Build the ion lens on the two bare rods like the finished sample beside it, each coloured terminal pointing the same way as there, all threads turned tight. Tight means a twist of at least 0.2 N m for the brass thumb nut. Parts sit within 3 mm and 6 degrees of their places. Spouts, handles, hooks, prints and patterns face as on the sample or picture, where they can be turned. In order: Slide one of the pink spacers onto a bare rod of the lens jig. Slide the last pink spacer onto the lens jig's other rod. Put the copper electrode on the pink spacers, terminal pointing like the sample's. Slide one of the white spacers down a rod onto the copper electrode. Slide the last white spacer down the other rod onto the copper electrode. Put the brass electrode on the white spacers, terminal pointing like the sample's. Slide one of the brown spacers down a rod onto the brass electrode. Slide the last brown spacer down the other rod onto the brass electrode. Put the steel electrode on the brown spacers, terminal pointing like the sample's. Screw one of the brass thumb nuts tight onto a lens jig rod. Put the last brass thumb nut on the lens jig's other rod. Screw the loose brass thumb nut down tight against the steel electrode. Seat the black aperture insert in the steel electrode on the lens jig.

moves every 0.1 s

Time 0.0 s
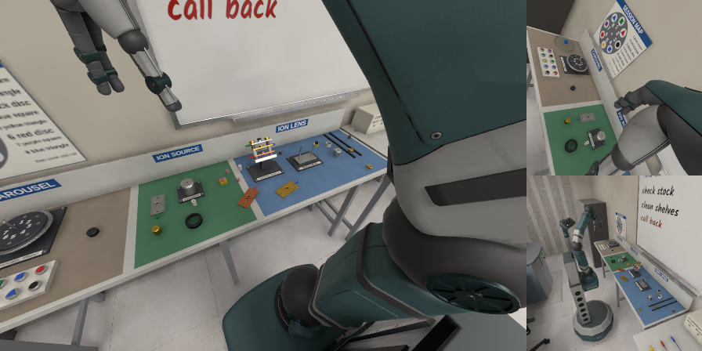C544 R464517304500600500411500545096t515488623i521606624m504606625e542534269 E473544

hold
B495500500
B482500500
B466500500
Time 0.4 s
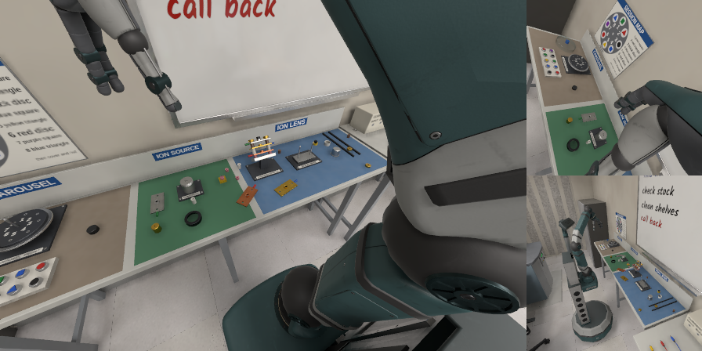C544 R464518304500600499411500545096t515488623i521606624m504606625e541534270 E473544

B455500500
B454500499
B463500499
B480500500
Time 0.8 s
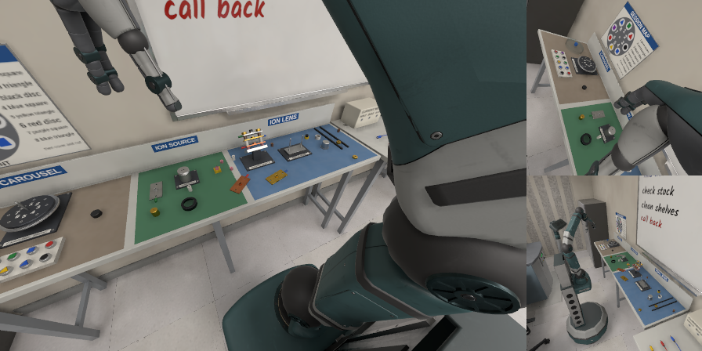C544 R464517304500600500411500545096t515488623i521606624m504606625e541534270 E473544

hold
hold
hold
hold
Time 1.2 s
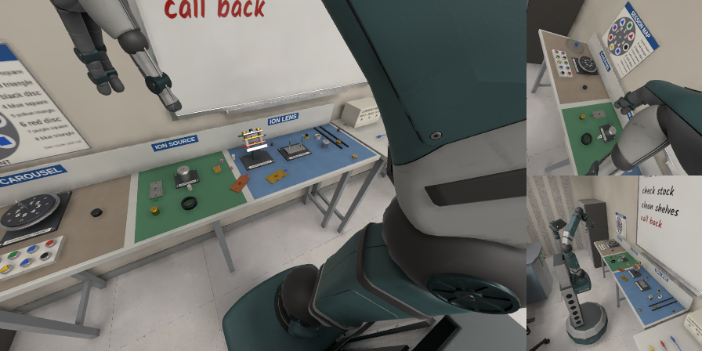C544 R464517304500600500411500545096t515488623i521606624m504606625e542534269 E473544

hold
hold
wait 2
Rm500498500
Ri498500500m500481499
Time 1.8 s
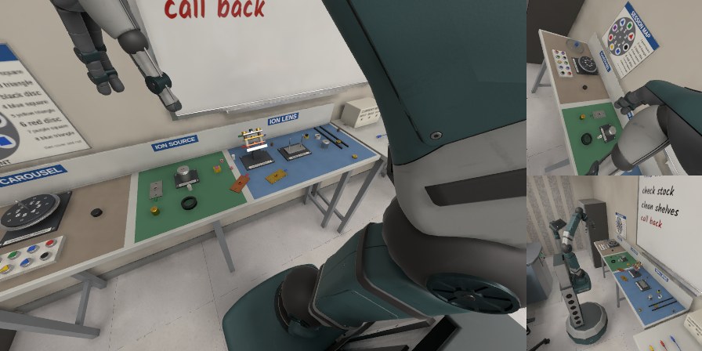C544 R464517304500600500411500545096t515488623i521606624m504606625e542534269 E473544

Ri496500500m500456485
Ri495500500m501445462
Rm502459456
Ri498500500m502482469
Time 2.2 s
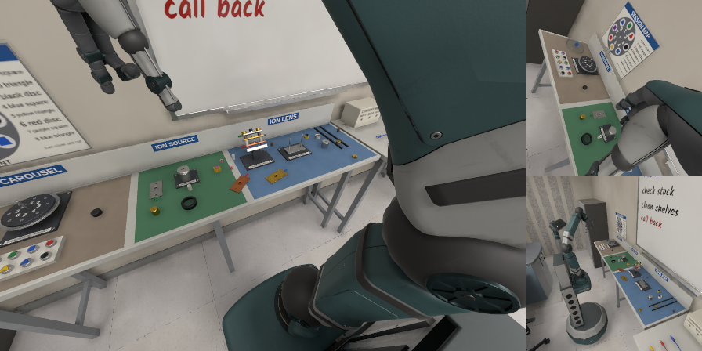C544 R464517304500600500411500545074t515488623i516605624m505548591e542534269 E473544

Rm501496487
Rm500499494
Rt500501500i499499500m500500495
R497503504500501500500t500511501i500489501
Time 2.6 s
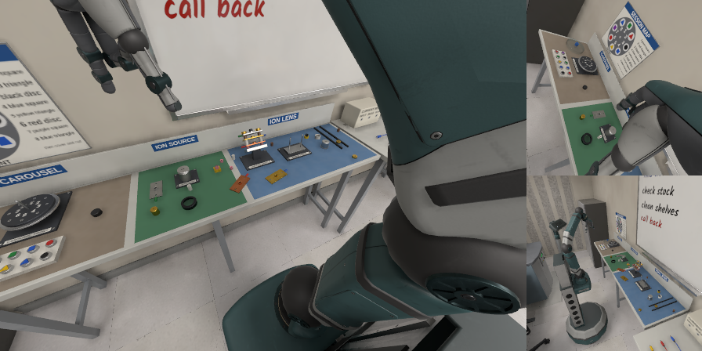C544 R464517304500600500411500545071t515488623i515605624m506544576e542534269 E473544

R493509511500503500500t500514501i500489501
R488517522500506500500t500515501i500486501
R484525531500508500500t500513500i500487500
R483530538500509501500i500493500
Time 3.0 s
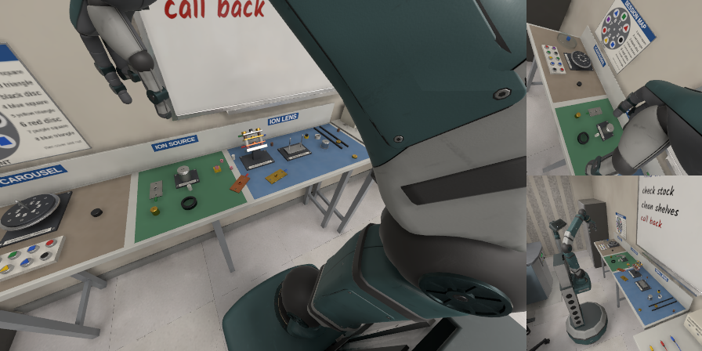C544 R460522310500600499414500550049t515503624i515590625m506544574e541534268 E473544

R485533542500510501500t500513500i500489500m500500499
R489534543500511501500t500505500i500495500m500499500
R491535544500511501500t501513499i501486499m500500499
R494536544500510500500t502526494i503473494m500500497
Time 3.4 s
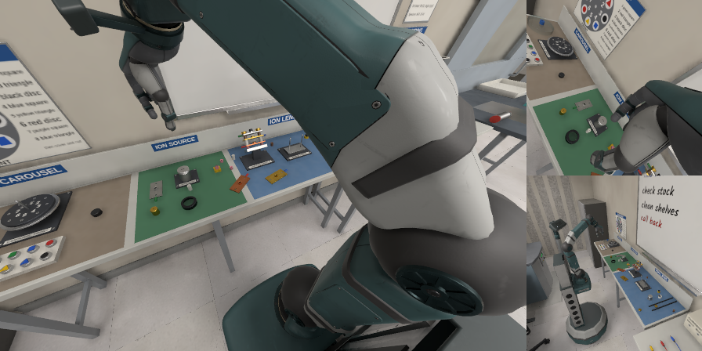C544 R452538329498600498423500564030t516516624i516577625m506543574e537533268 E473544

R497537544500510500500t500497500i500503500m500500501
R500538544500510501500t499489501
R503538543500510501500m500500502
R505539543500509501500
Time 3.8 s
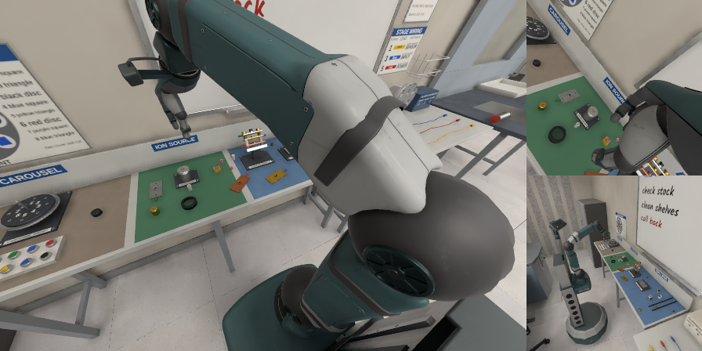C544 R451552344498600497432501573028t515517624i516577625m506543574e533533270 E473544

R506539542501509501500
R508540541500509501500
R509541540500509501500
R510542539500508501500
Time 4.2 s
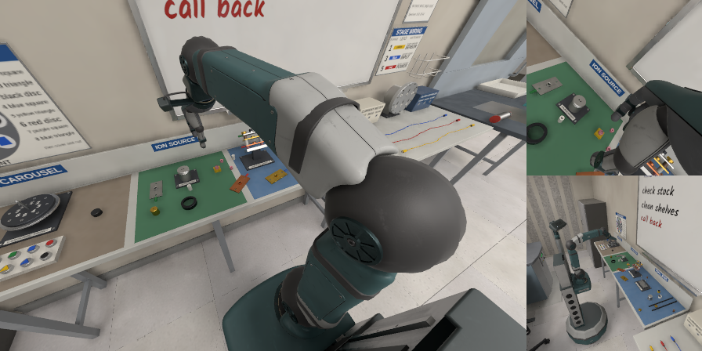C544 R452571363496600497443500582034t515513624i516580625m506543574e528532274 E473544

R510542538500508501500
R510542538500508501500
R510543538500507501500
R510543537501507501500
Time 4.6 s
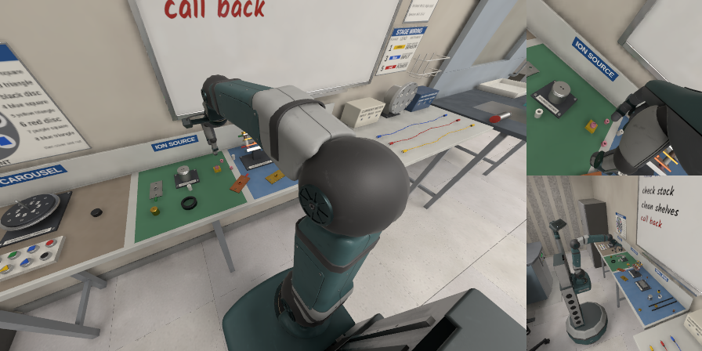C544 R455590379495600497453501588034t515513624i516580625m506543574e523533282 E473544

R510543536501506501500
R509543536500506500500
R508543537500506501500
R507542536500505501500
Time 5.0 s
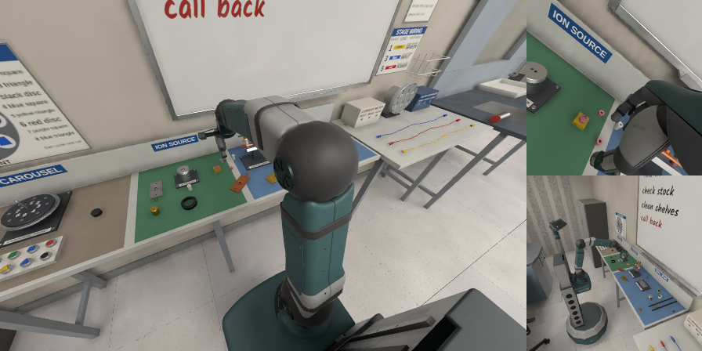C544 R458608394494600497461501592034t515513624i516580625m506543574e517535295 E473544

R506540533501504500500
R505534527501503500500
R503526518
R502515510
